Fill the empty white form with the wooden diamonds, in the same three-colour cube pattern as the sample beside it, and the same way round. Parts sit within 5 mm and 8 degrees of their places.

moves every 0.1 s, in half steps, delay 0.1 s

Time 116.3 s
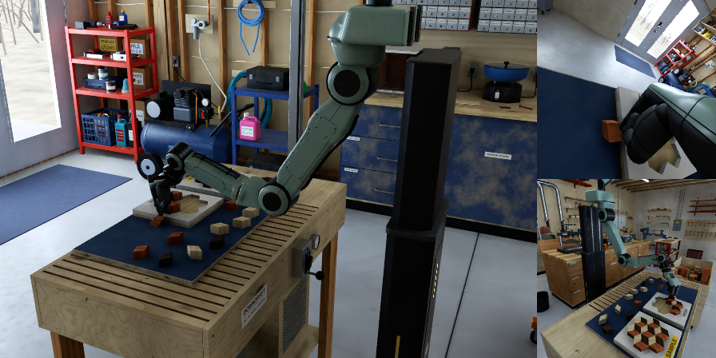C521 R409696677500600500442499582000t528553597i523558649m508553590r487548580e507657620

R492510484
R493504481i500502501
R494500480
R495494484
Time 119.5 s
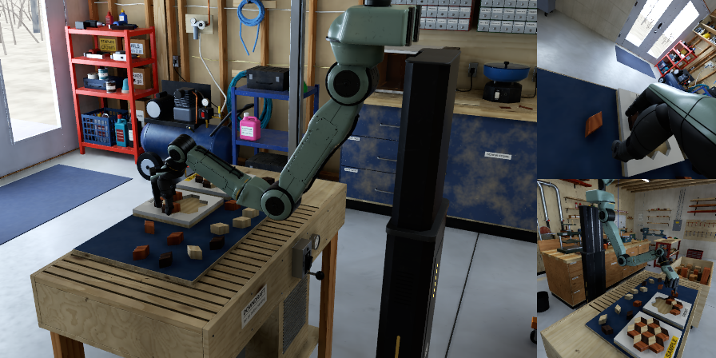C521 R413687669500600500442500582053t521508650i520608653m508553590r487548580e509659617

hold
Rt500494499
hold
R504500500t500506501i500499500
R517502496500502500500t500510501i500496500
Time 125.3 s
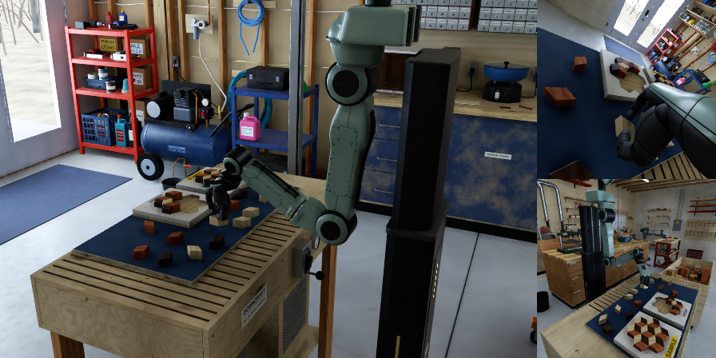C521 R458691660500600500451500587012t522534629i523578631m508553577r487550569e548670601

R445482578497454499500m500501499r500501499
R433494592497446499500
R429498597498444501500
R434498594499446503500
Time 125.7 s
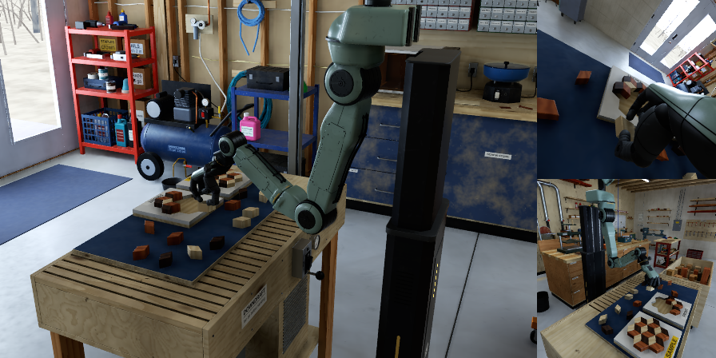C521 R443687679502600498420502560013t522534629i523578631m508554576r487551567e530666618

R440498588499448503500
R445498578499452503500
R450500567499458503500
R453500563501462502500
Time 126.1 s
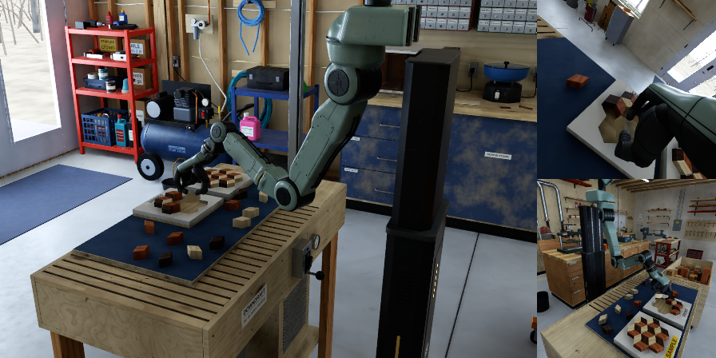C521 R432687695502600498405502530013t522534629i523578631m508554576r487551567e520659632

R458500557501466502500
R463502550499470503500
R466504548499472503500
R469502541501476502500
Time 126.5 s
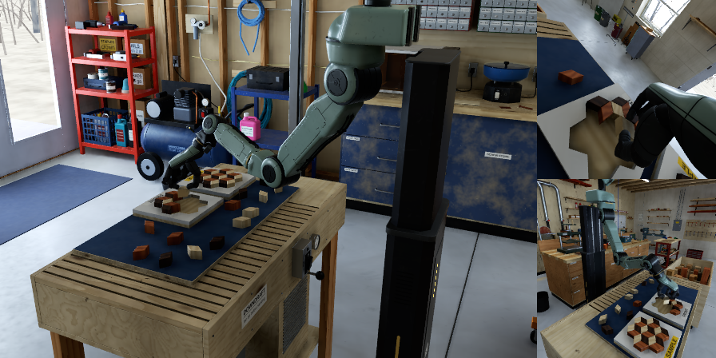C521 R422687709502600498400502502013t522534629i523578631m508554576r487551567e507643651

R476504532500482500500
R485504521500488500500
R494502509501494502500
hold
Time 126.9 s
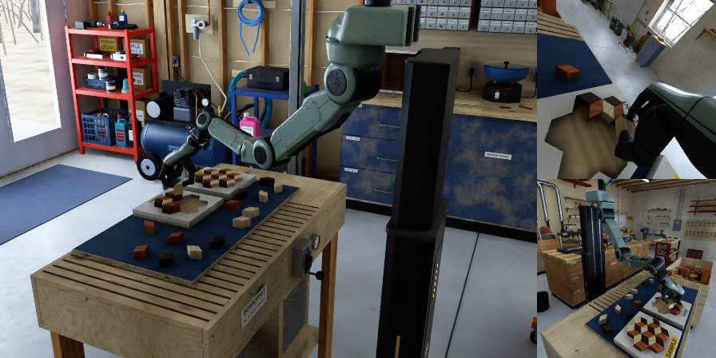C521 R418688714502600498400502492013t522534629i523578631m508554576r487551567e503635658

R500500500
hold
hold
hold
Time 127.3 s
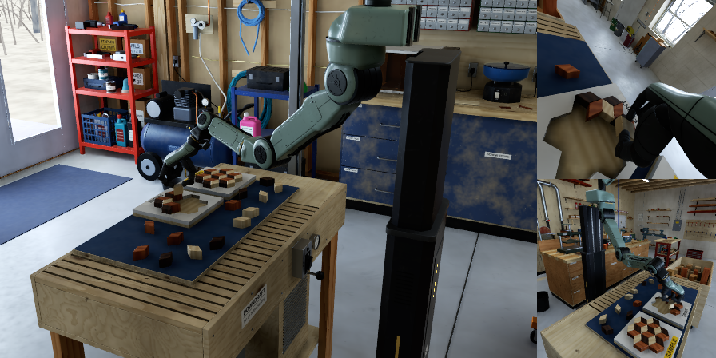C521 R418688714502600498400501492013t522534629i523578631m508554576r487551567e503635658

hold
R501506497504502502500
R501514497505502504500
R499518498
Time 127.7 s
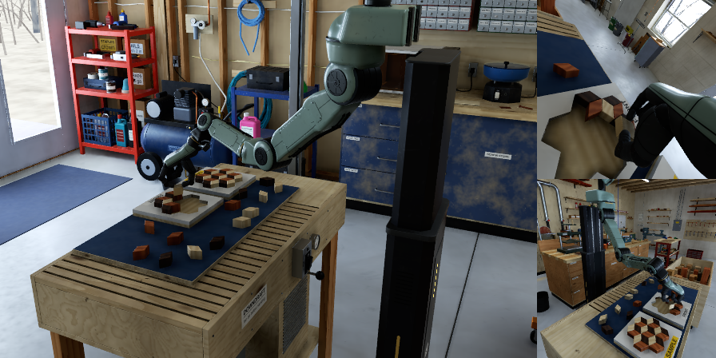C521 R418689714500600500400500493013t522534629i523578631m508554576r487551567e504637656

R496514500501500502500
R494514499
R496514498
R497510499
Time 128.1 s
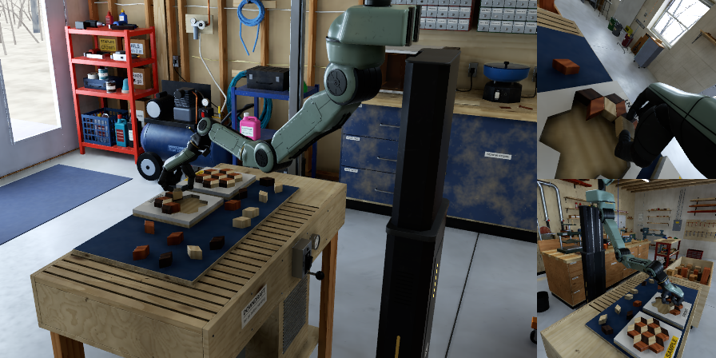C521 R417693714499600500400499493013t522534629i523578631m508554576r487551567e504637656

R499508498
R500510500
R500510500
R498506501
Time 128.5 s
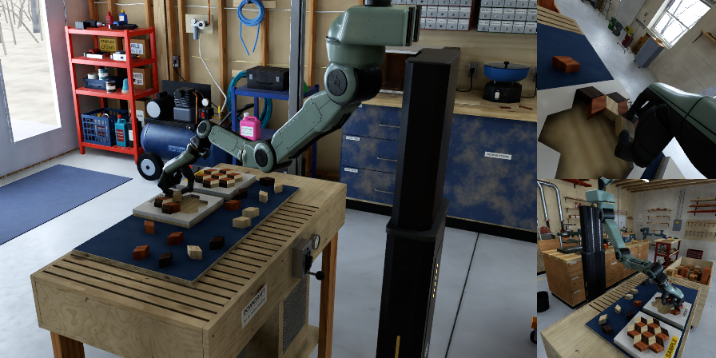C521 R417695713500600500400500493013t522534629i523578631m508554576r487551567e504637656

R498502501
hold
hold
R500500500
hold
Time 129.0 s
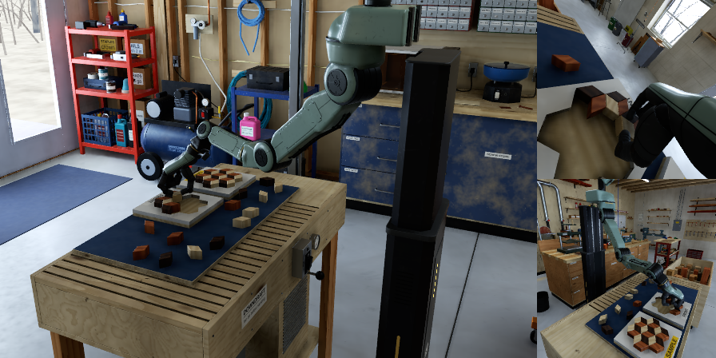C521 R417695714499600500400499493013t522534629i523578631m508554576r487551567e503637656

hold
R500502500t501505498i501494498
R500504500t500502499i500498499
Rt500499500i500501500
R500496500
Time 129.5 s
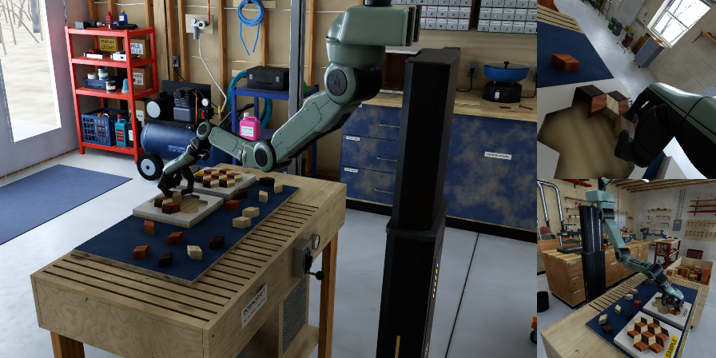C521 R417696714499600500400499493013t522533629i523578631m508554576r487551567e503637656

R501484502500502500500t500498500i500501500
R507472503500506500500t500497500i500504500m500499505r500499504
R527472516500520500500t500495500i499506500m500498508r500499506
R551482532500538500500m500498509r500499507
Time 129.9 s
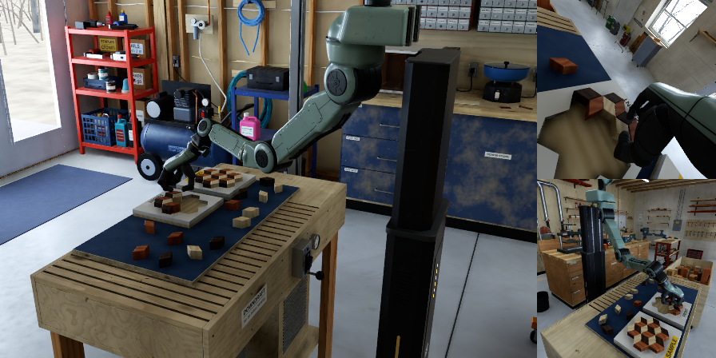C521 R419691716499600501400499500018t522530629i523582631m508552580r487550571e506639655

R573492548500556500500t500498500m500500507r500499507
R589498557500570500500m500501506r500499506
R595500560499574498500r500499504
R595500563499574498500r500499502
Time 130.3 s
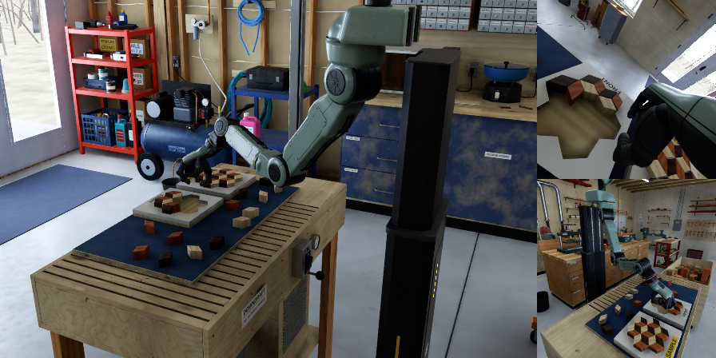C521 R435690726499600500409499542021t522528629i522584631m508552588r487549578e514648650

R594500561502574499500m500500501
R594502561501576497500r500500501
R595502563501576497500
R595500563501574497500
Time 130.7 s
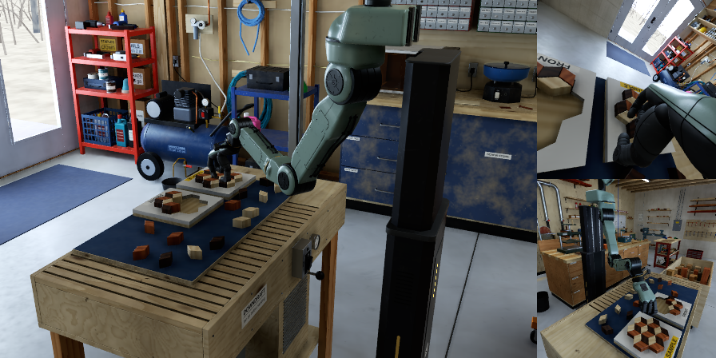C521 R456690740499600500447500585021t522528629i522585631m508553589r487548580e522653647

R595502563501574497500
R595500563501574497500
R594500561501574497500
R594502561501574497500
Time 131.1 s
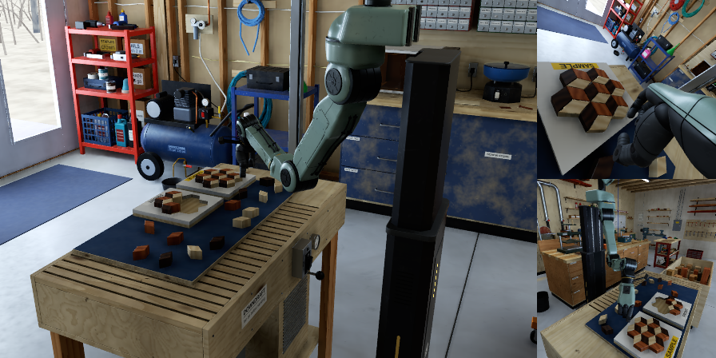C521 R480690756499600500509500600021t522528629i522585631m508553589r487549580e524651652

R586510557501568497500
R574518550501558497500
R550526534501542497500
R529530519501526497500
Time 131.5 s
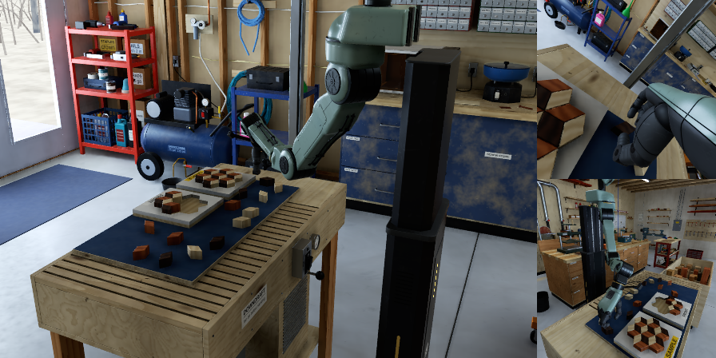C521 R495693766499600500548500588021t522528629i522585631m508553589r487549580e523645659

R513522509
R504510502499502498500
R500504500
hold
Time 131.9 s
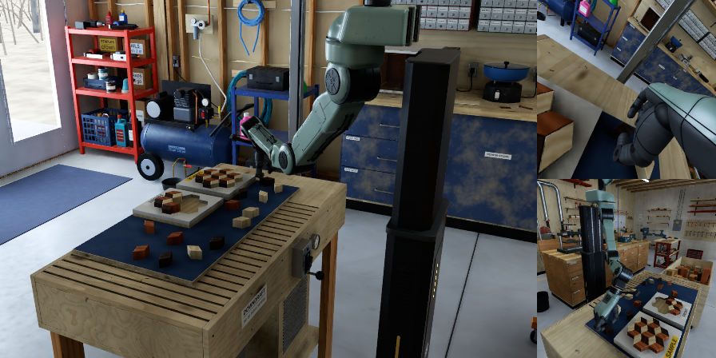C521 R498697768500600500555500584021t522528629i522585631m508553589r487549580e522642663

hold
hold
R500512500t500501500i500499499
R500524500t500503499i500497498m500500499r500500499
R500518500t500501500i500498500m500500501r500499500
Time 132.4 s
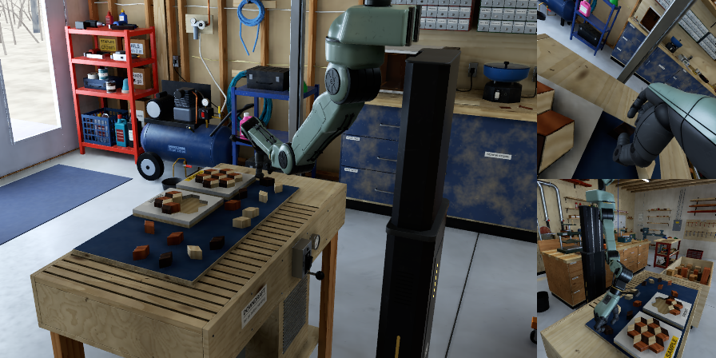C521 R498698768500600500555500584021t522528629i522584631m508553589r487549580e522642663

Rt500501500i500499500m500500501
Rt500503499i500497499m500500498r500500498
Rt500501500i500499500m500500499r500501500
Ri500499500
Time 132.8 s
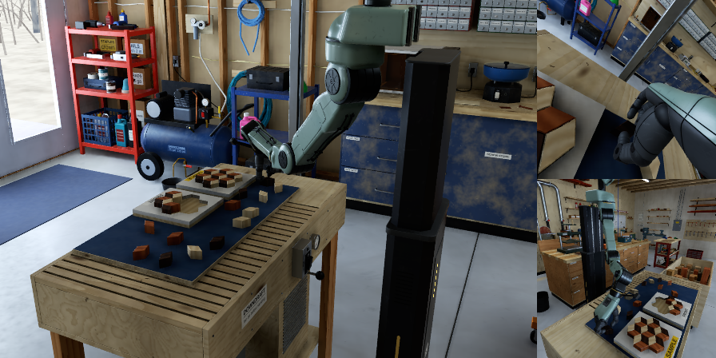C521 R498700768500600500555500584017t522531628i523581630m508552589r487549579e522642663

Ri500500501m500500501r500500501
Rt500503500i501496500m500500501
Rt500505500
Ri500495500
Rt500501500i500499500
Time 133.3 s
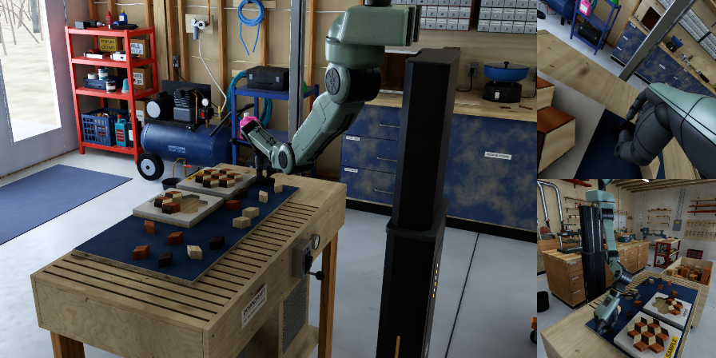C521 R498700768500600500555500584013t522534629i524578630m508552589r487549580e522642663

Rt500500499i500498499
Rt500503498i501496498m500500497r500500497
Rt501505498i501494498m500500496r500500496
hold
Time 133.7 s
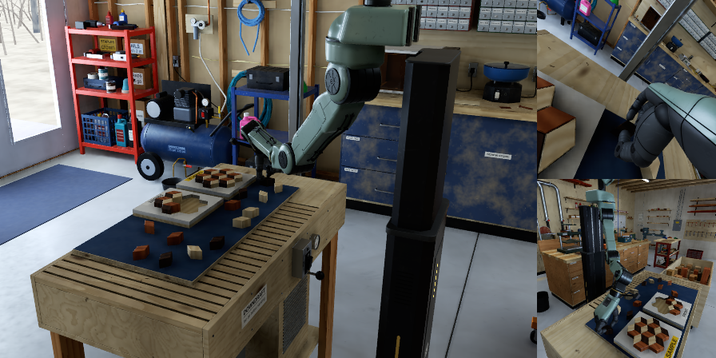C521 R498700768500600500555500584012t522533629i524578630m508552587r487549577e522642663

Rt501507498i501493498m500500496r500500497
Rm500500496r500500497
Rm500500496r500500497
R500498500t500507497i501493497m500500496r500501497
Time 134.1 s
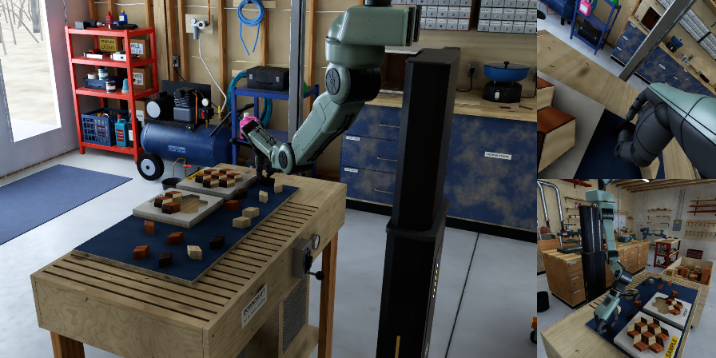C521 R498700768500600500555500584012t523533629i524577631m508552582r487549573e522642663

R500480500m500500496r500501497
R499460498
R492446491500494500500m500501497r500501497
R479442482500484500500
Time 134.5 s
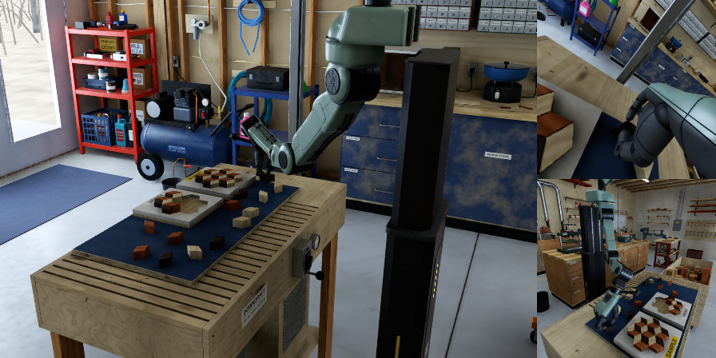C521 R497692767500600500553500585012t523533629i523578631m508553578r487550570e522643662

R455460463500464500500
R432482442498444501500m500501499r499502499
R418494431498434501500
R414498429498430501500
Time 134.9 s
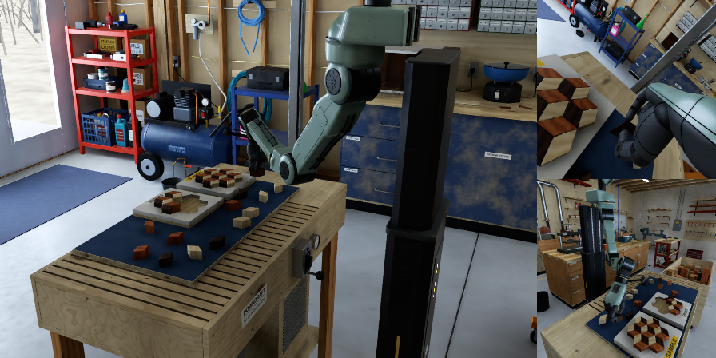C521 R486687758500600500524500597013t523534629i523578631m508554576r486551568e523648655

R413502427498430501500
R412502426498428501500
R412502426498428501500
R412502428497430502500
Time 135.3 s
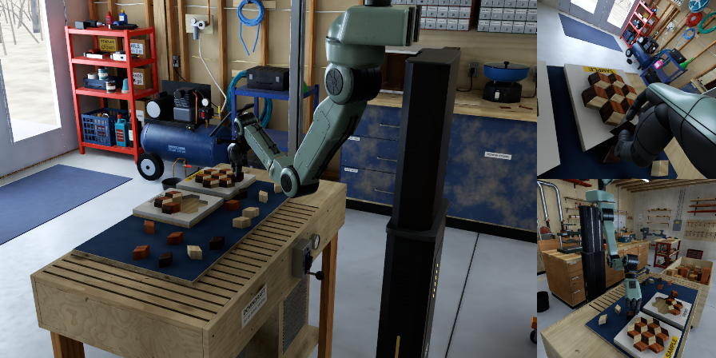C521 R464686739501600499464501593013t523534629i523578631m508554576r486552568e524655644

R413502427497428502500
R413500427498428504500
R410500427497428502500
R410500427497428502500
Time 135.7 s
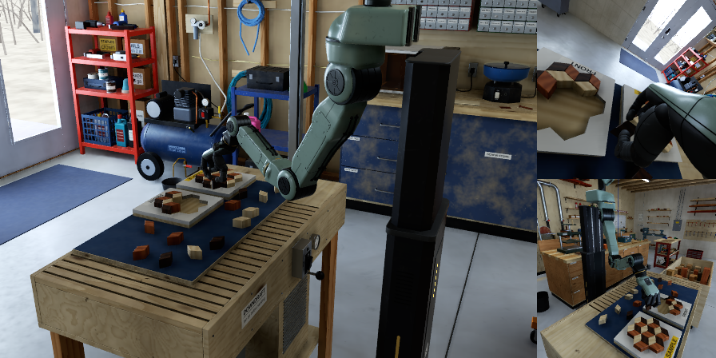C521 R445686723502600499421502561013t523534629i523578631m508554576r486552568e520654643

R410502427497430502500
R414502429497432502500
R422502434497436502500
R431502444497444502500
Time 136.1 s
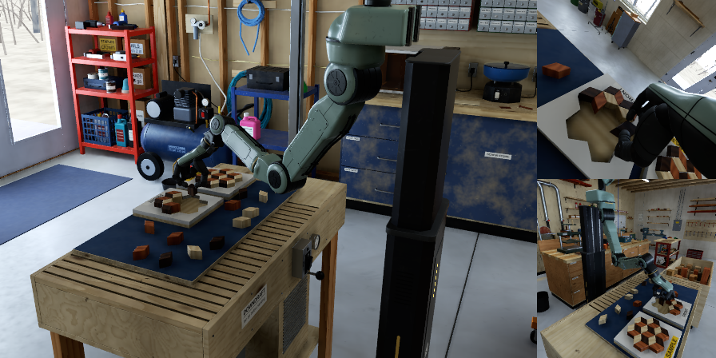C521 R429687709502600499402502519013t523534629i523578631m508554576r486552568e514651645

R451502460497460502500
R469504474499476503500
R488504489499490503500
R498502497498498501500
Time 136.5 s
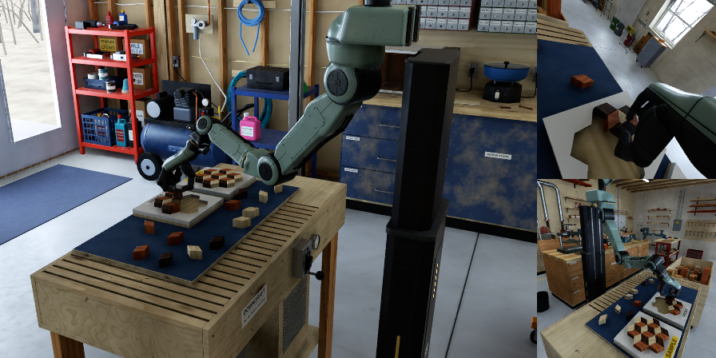C521 R419688701502600498400501492013t523534629i523578631m508554576r486552568e507645648

R500500500
hold
hold
hold
